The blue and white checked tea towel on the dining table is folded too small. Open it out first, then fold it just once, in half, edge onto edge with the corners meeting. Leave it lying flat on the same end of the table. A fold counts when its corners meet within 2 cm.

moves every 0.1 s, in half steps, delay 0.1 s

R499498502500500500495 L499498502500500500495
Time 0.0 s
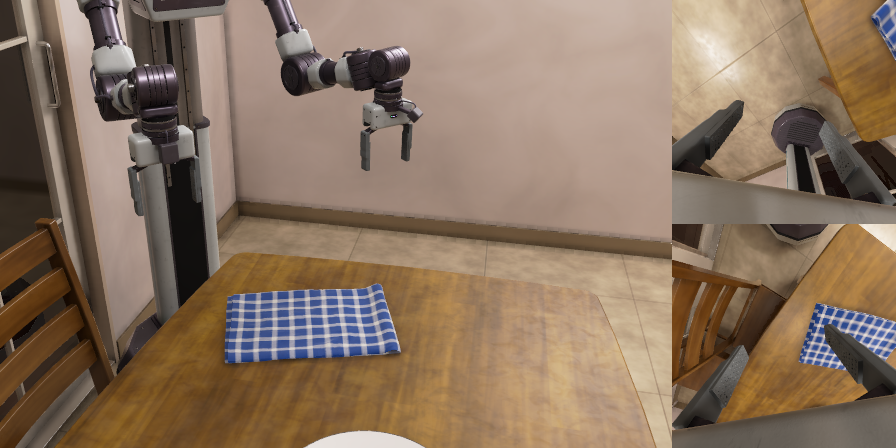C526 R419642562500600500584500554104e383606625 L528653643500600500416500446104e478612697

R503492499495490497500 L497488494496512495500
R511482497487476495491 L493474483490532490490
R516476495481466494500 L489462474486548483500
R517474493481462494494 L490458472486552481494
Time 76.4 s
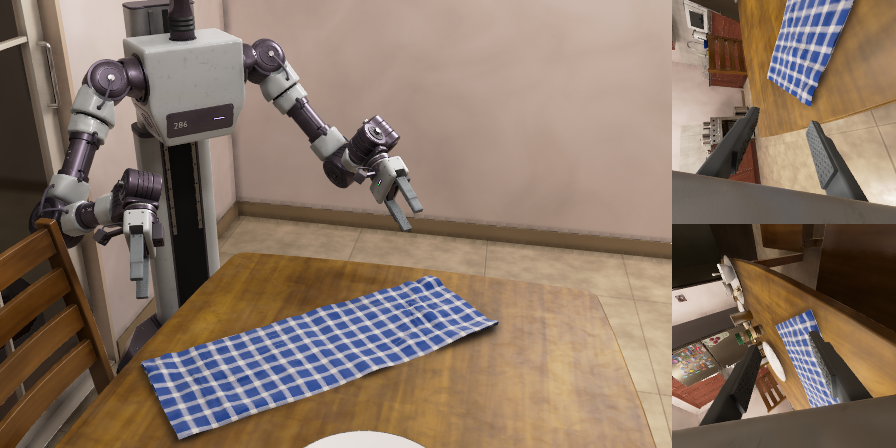C526 R408672532514552416491586551063e342676612 L542672605543552426474586545062e505678706

hold
hold
hold
hold
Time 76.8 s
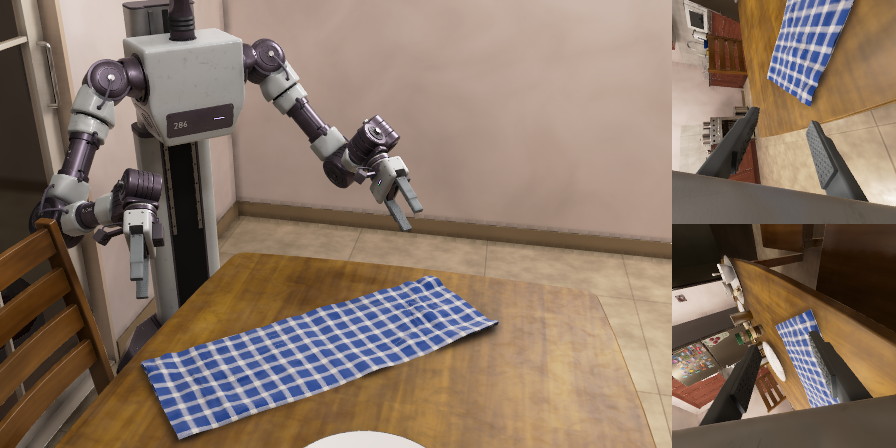C526 R408672532514552416491586551063e342676612 L542672605543552426474586545062e505678706

done
